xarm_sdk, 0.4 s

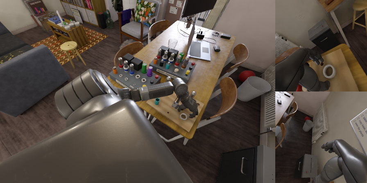R 555 -230 1335, 0 0 -100, 100 0 0, 96, tips 15 -12 123, 21 106 124, 4 106 125, -13 107 122, -28 104 102. L 436 147 810, -1 1 -100, -51 86 1, 56, tips 15 -11 124, 24 -82 126, 6 -82 125, -10 -41 66, -21 -39 60. Base. Head 58 54. Camera 33 61 1451, 31 49 -81, 85 -53 0
right.set_servo_cartesian([554.5, -229.6, 1334.8, -180.0, 0.1, 90.0])
right.set_gripper_position(850)
right.move_thumb(14.9, -12.0, 123.1)
right.move_index(21.1, 105.6, 124.2)
right.move_middle(3.9, 106.3, 125.3)
right.move_ring(-12.5, 106.7, 121.6)
right.move_little(-28.1, 104.4, 102.2)
left.set_servo_cartesian([436.3, 146.9, 810.4, 179.5, -0.1, -149.5])
left.set_gripper_position(496)
left.move_thumb(14.7, -11.2, 124.2)
left.move_index(23.5, -82.3, 125.7)
left.move_middle(6.0, -82.2, 125.2)
left.move_ring(-9.9, -40.5, 65.8)
left.move_little(-21.3, -38.9, 59.7)
base.move(0.0, 0.0, 0.0)
head.move(57.8, 54.4)

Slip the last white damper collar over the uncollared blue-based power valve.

right.set_servo_cartesian([554.3, -229.6, 1334.9, -180.0, 0.1, 90.0])
left.set_servo_cartesian([435.8, 141.2, 798.4, 179.9, 0.0, -150.4])
left.set_gripper_position(497)
left.move_thumb(14.8, -11.0, 124.2)
left.move_index(23.5, -82.9, 125.7)
left.move_middle(5.9, -82.4, 125.2)
left.move_ring(-9.9, -40.6, 66.0)
left.move_little(-21.0, -38.9, 59.7)
base.move(-0.1, -0.1, 0.0)
